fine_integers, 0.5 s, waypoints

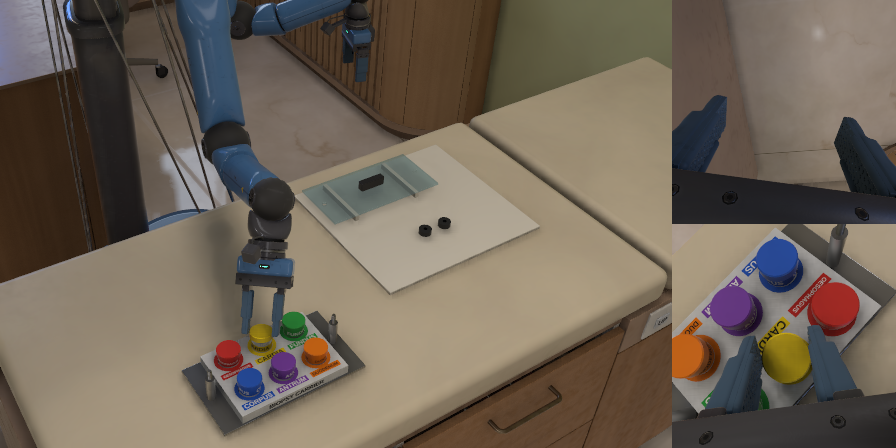R 55 -825 853, -24 -58 -78, -92 39 0, 41. L 529 67 816, 0 0 -100, 0 100 0, 94. Base. Camera -171 -1821 1925, 26 73 -63, 95 -30 4
5453,-82546,85308,14030,-21087,4943,4118,52940,6736,81567,0,-31412,-3,9400,0,0,0

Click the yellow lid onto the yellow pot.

5337,-82867,83937,14767,-22193,4009,3121,52933,6751,81568,0,-31414,-2,9400,2,-14,-1
